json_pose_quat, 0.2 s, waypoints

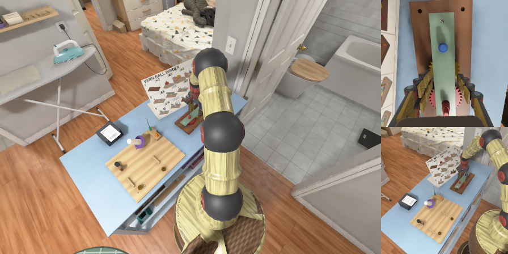R 543 -395 66, -1 0 -100, -100 -8 1, 59. Base. Camera 31 137 967, 41 -38 -83, -68 -73 0
{"arm": {"position": [0.543, -0.395, 0.066], "rotation": [0.004, 0.735, -0.678, -0.003], "gripper": 0.059}, "base": [0.000, 0.000, 0.000]}

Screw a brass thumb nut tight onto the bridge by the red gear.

{"arm": {"position": [0.544, -0.396, 0.084]}}
